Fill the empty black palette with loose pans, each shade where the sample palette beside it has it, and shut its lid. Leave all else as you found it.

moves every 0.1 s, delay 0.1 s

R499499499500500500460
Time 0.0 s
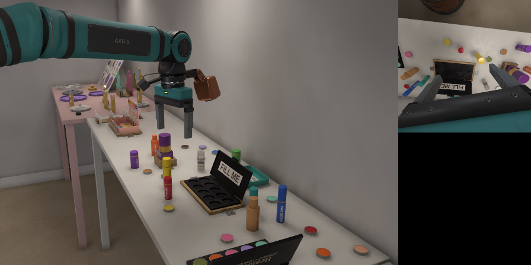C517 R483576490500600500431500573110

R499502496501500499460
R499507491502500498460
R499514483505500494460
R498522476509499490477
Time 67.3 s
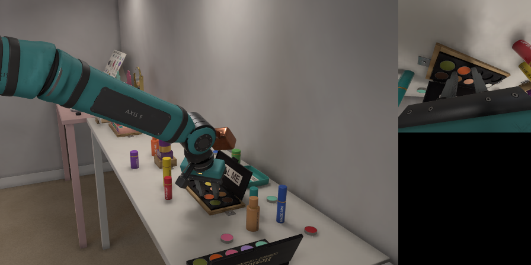C517 R508618479517590540408500539032

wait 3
R500492499
R500485497
R501478490501499500500
R503476479501497500500
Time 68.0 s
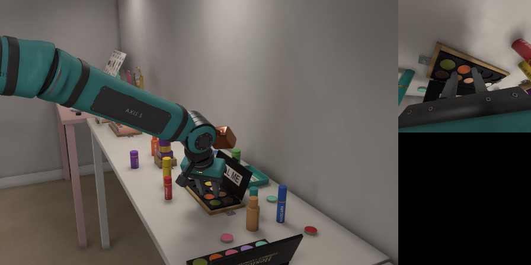C517 R508617479517590540408500539032

R506478464501494500500
R509483451501492500514
R510488443502489500500
R510492440502488500500
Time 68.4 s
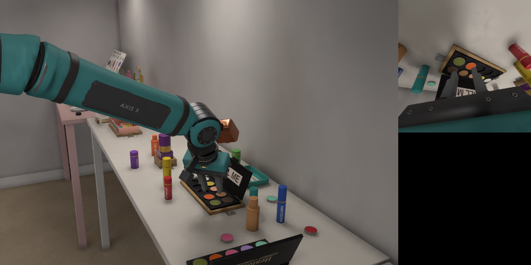C517 R510610469515590542406500533032

R510495439502487499500
R509496441501488499500
R509498445501489499500
R508501452501491500500
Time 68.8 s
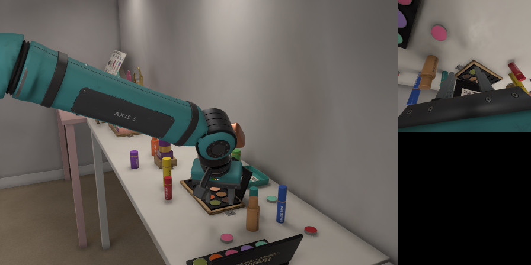C517 R514607449509588546402500519046

R506505463500494500500
R504508473500496500500
R501510485
R500509493
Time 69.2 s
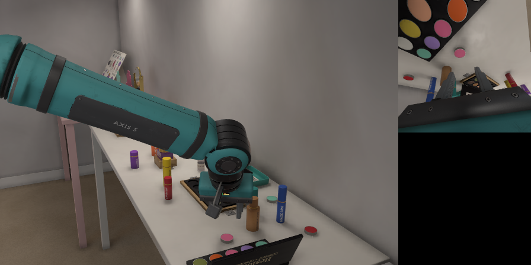C517 R517609435505588548401500511046

R499506498
hold
hold
hold
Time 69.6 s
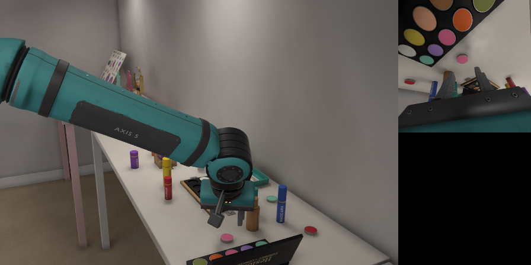C517 R517612433505588547400500510046

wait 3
R499498501
hold
hold
R499499500
hold
hold
R499507500
R499515500
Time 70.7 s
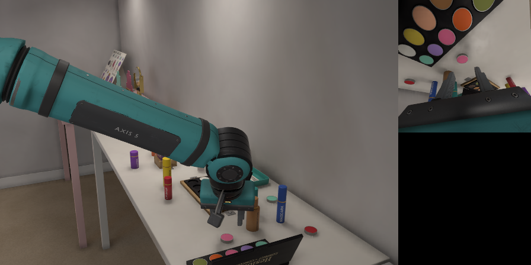C517 R517611433505588547400500510046

R499520500
R499520500
R499515500
R499511500
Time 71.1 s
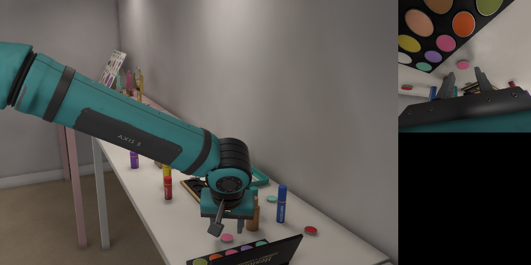C517 R517617433505588547400500510046

R499506499
R499503499
hold
hold
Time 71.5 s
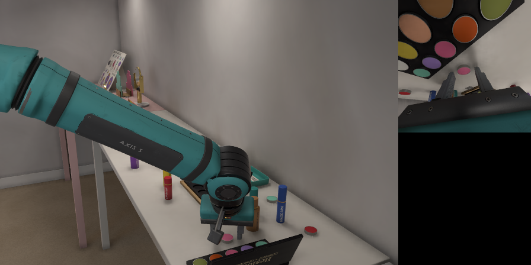C517 R517621433505588547400500510046

R499499500500500500481
hold
hold
hold
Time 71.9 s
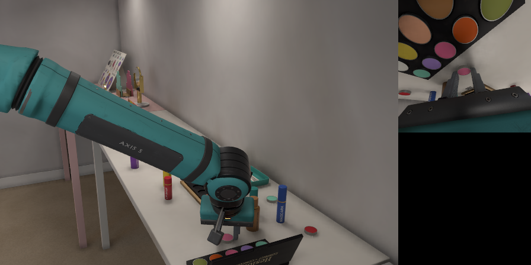C517 R517621433505588547400500510029

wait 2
R499491500
R499483503
R496474514500502500500
R493471528500504500500
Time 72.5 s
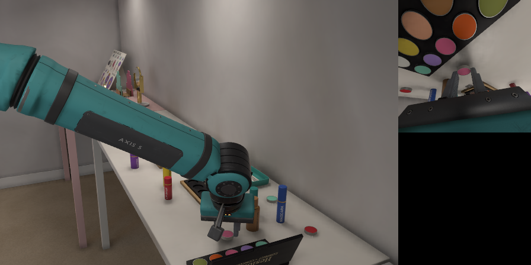C517 R517618433505588547401500510029

R489472545500506500500
R486476556500509500500
R485480564500511500500
R485483566500512500500
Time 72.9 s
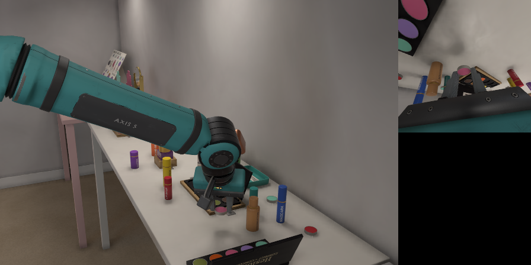C517 R514609448508588546402500518029

R484487567501513500500
R484490567501513499500
R484494564501512499500
R486499559501510500500
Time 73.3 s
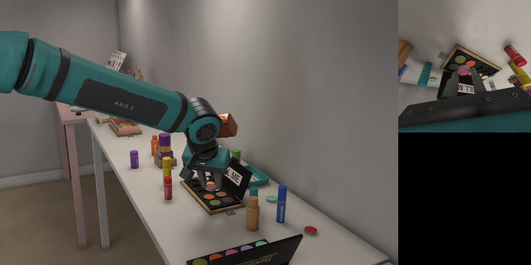C517 R508605471515588544405500533029

R489507547501507500500
R492515534
R495516519
R497514508
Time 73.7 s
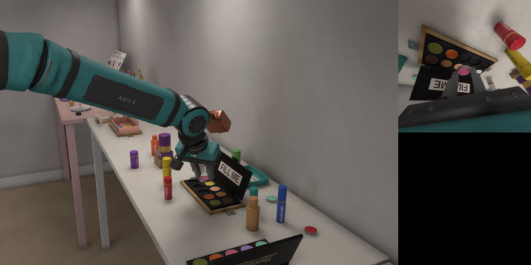C517 R505608487519588543408500540029

hold
R499503499
hold
hold
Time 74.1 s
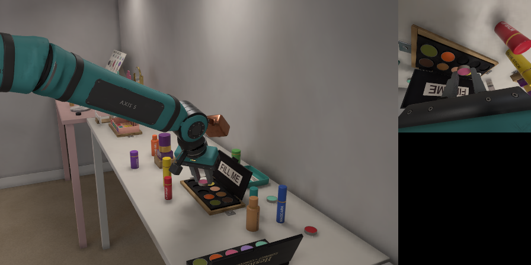C517 R504611488519588543408500540029

hold
R500499500500501500500
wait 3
R499504499
R498510499
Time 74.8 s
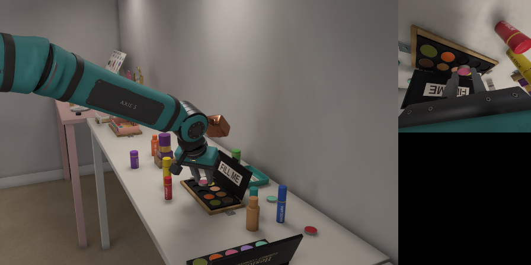C517 R504612488519588543409500541029

R499514499
R499513499
R499510499
R499508499
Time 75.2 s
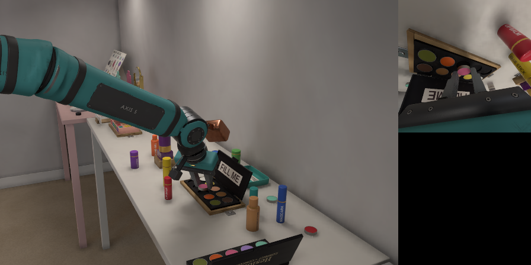C517 R504616488519588543409500541029

hold
R500502500500500500503
hold
hold
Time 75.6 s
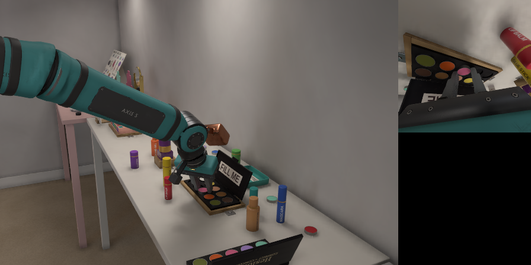C517 R504618488519588543409500541032

hold
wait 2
R499490499
R498481501500499499500
R496467511500498499500
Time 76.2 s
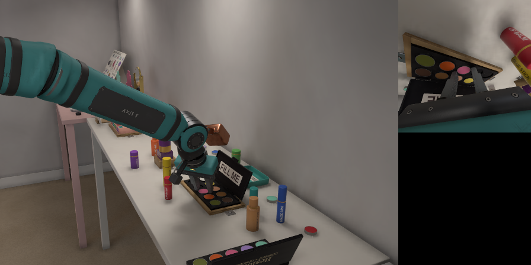C517 R504618488519588543409500541032

R493460523500496500500
R490460541500494500500
R487467553500491500514
R487476563500488500500
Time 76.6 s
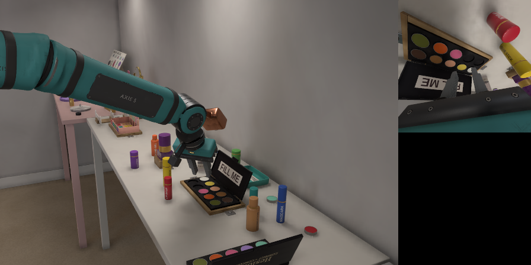C517 R503606495518588544407500537032

R488483567500485500500
R490488569500483500500
R491491570501481500500
R493494570501480501500
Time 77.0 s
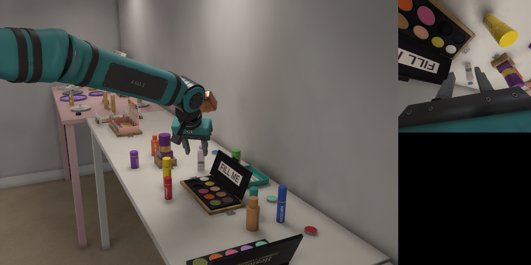C517 R498599517511589545402501522046

R496496570501480501500
R499499570501480501500
R501500570501480500500
R504501569501480500500
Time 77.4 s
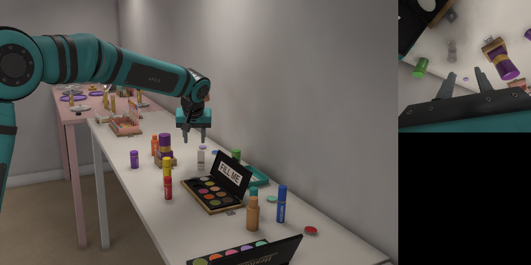C517 R496598541500589546400500499046

R506502569501481500500
R509505568501482500500
R511508567501484500500
R512512564501486500500
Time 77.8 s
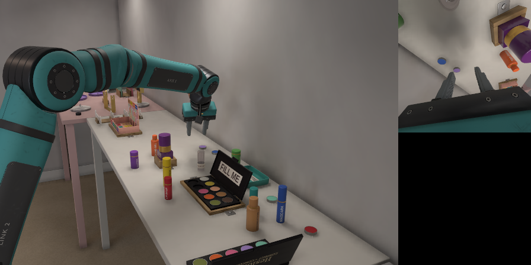C517 R498599565489589545403500476046

R513516558501489500500
R512521545500492500500
R509524531
R505521516501498501500
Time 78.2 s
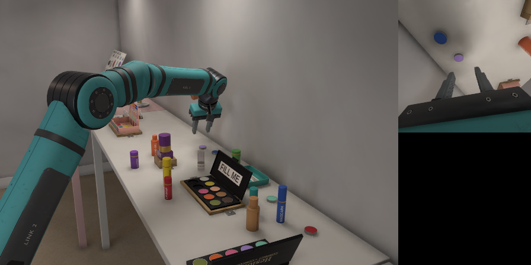C517 R502605586483589543408500462046

R502515506
R500508500
R500503499500500500500
hold
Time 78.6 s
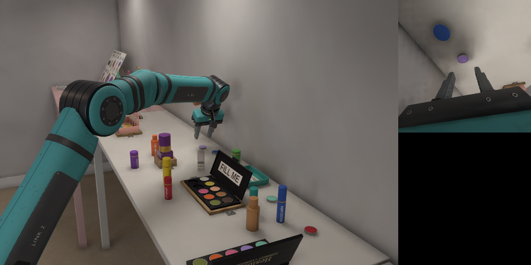C517 R503611590481588543408500460046

hold
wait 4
R500498497
hold
hold
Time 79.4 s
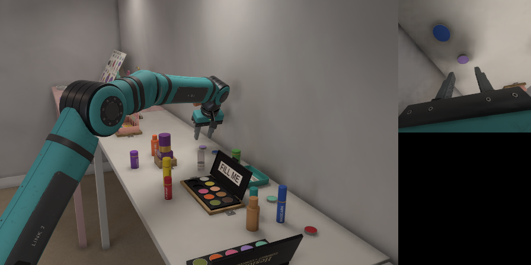C517 R503612590481588543408500460046

hold
R500498499
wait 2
R500506499
R499514499
R499519499
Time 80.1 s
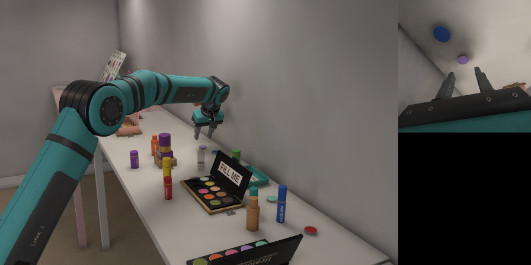C517 R503612590481588543408500460046

R499518499
R500514499
R500510499
R500505499
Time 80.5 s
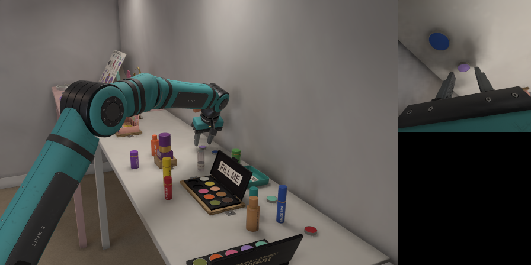C517 R503619590481588543408500460046

R500502499
hold
R500499499500500500481
hold
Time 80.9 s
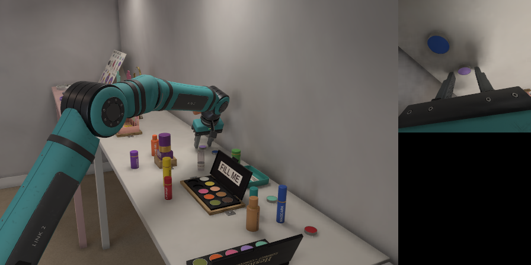C517 R503621590481588543408500460046

hold
hold
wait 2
R500490498
R499480497
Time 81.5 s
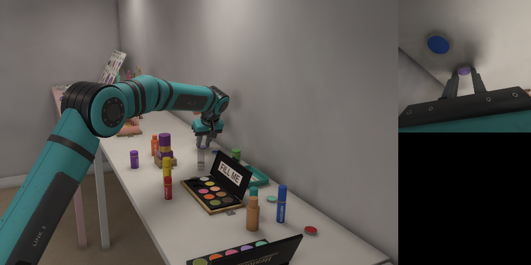C517 R503621590481588543408500460029

R499465490501501500500
R499455481501503500500
R499452466500505500500
R498456454500508500500
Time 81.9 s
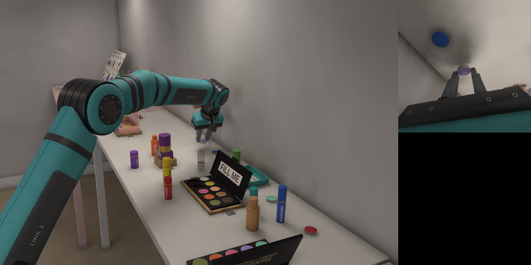C517 R503614589482588543408500461029

R497465443500511500500
R497473437500515500500
R497480433500517500500
R497485432500518499500
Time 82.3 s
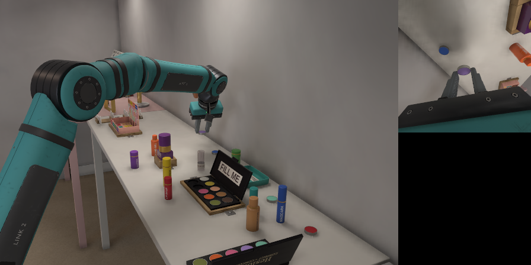C517 R502599570487588545404500473029

R498489432500519499500
R498492431500520500500
R497494431499521500500
R497496430499521500500
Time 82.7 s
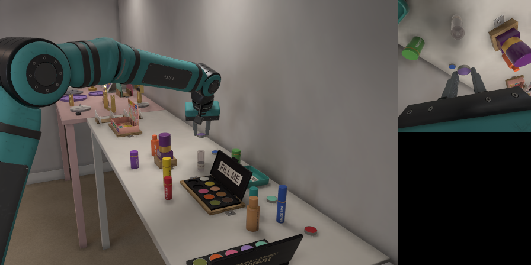C517 R502595548498588548400500495029

R497498430499520500500
R497501430500519500500
R497506431500518500500
R497510433500516499500
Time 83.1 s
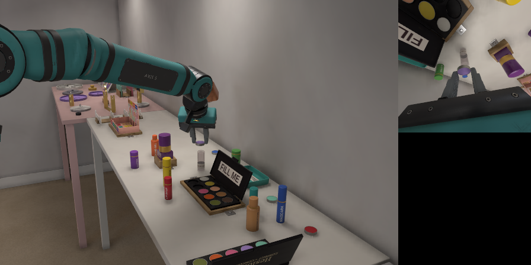C517 R501595524509588547402500519029

R497518438499514499500
R497525446499511500500
R497531460499507500500
R498531475
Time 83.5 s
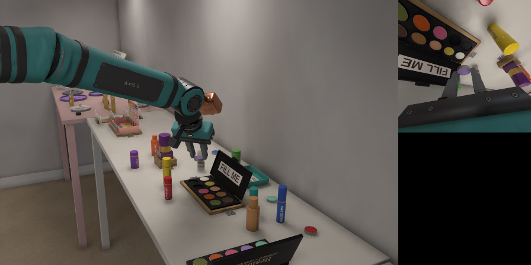C517 R501600503517588545407500536029

R499526488
R499518495
R500509498
hold
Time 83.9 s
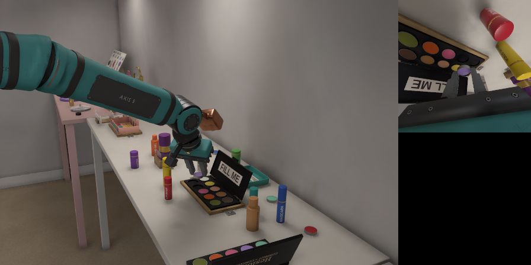C517 R500610496518588544408500538029

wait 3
R499499500
hold
R498500501
hold
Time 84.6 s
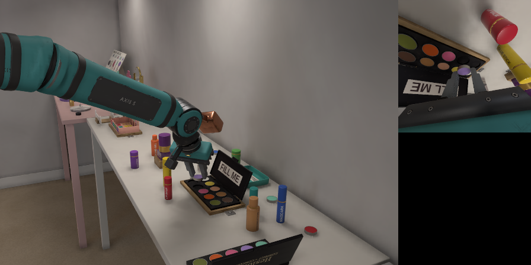C517 R500611496518588543408500538029

hold
hold
hold
R499504499
R499510500
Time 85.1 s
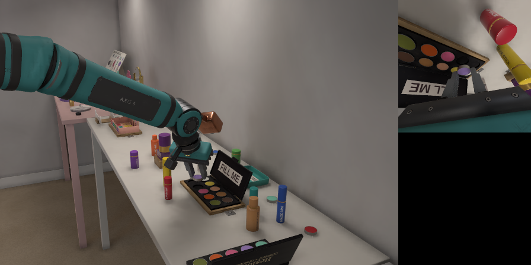C517 R500611497518588543408500538029

R499515500
R499515500
R499511499
R499507499
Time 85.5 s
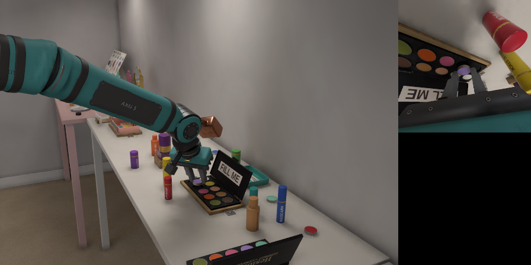C517 R500616497518588543408500538029

hold
R499501499500500500503
hold
hold
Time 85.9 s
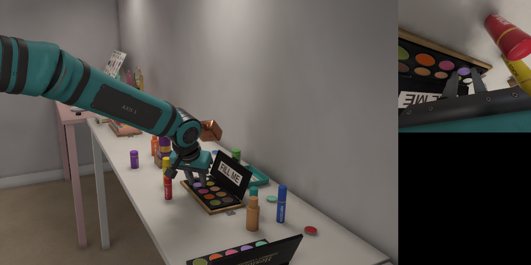C517 R500618497518588543408500538032

hold
R500499500
hold
hold
R500499499
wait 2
R500490499
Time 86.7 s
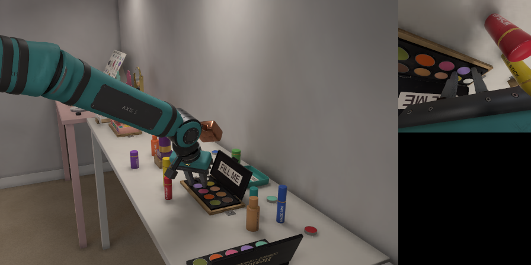C517 R500618497518588543408500538032

R501479499
R507462497500498500500
R514450495500496500500
R527447491500490500500
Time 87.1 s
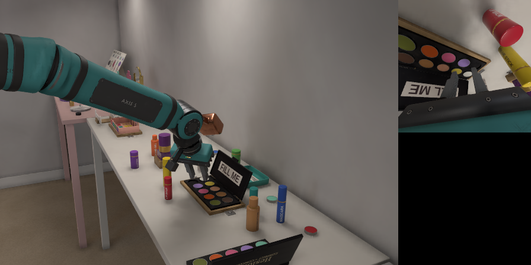C517 R501613497518588543407500538032

R537450488500485500514
R543461486500480500500
R544469486500477500500
R542477486500476500500
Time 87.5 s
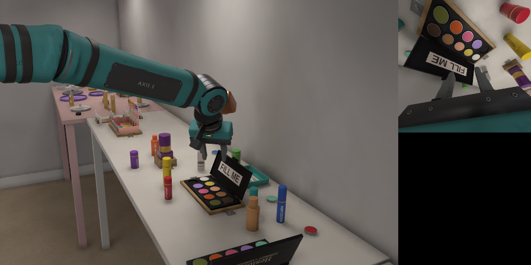C517 R514595493510588546402500520046

R540482486499476500500
R538486486499476500500
R538489487499476500500
R540494486500476500500
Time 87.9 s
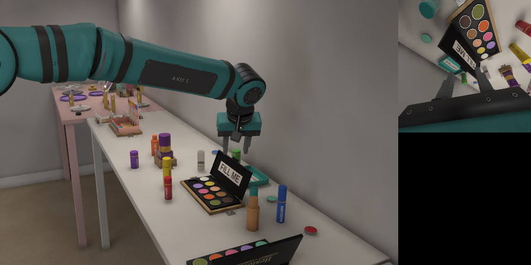C517 R528589488496589546400500491046

R541500486500476500500
R542510485500478500500
R541520486499480500500
R534534488499485500500
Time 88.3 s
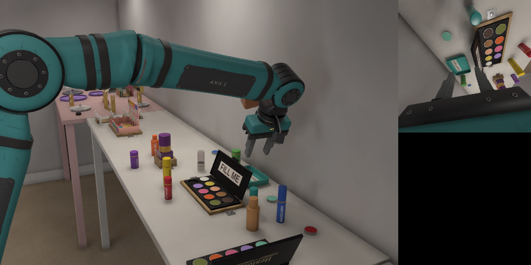C517 R542590484484589543407501464046

R526544491499490500500
R515546494500495500500
R507541497
R502530498500499500500
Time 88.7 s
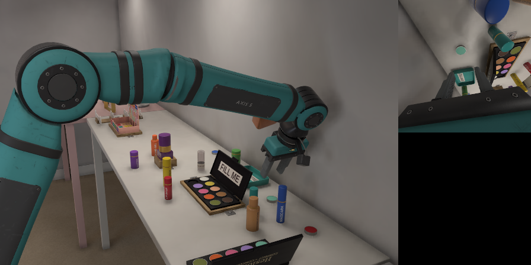C517 R551604481479589540412500453046

R500520499
R499510500
hold
hold
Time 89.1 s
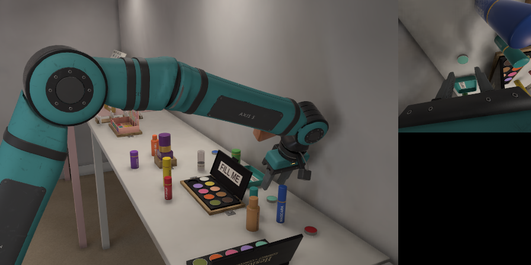C517 R552612481478589540412500453046

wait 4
R498498500
hold
hold
R498506500
R498514500
R499519500
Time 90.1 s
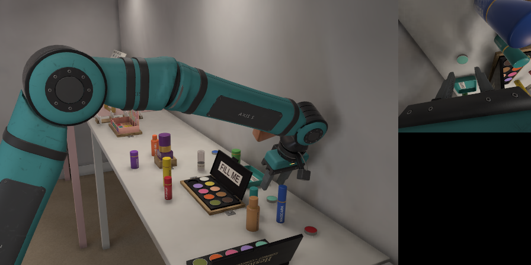C517 R551612481478589540412500453046

R499519500
R499515500
R499511500
hold
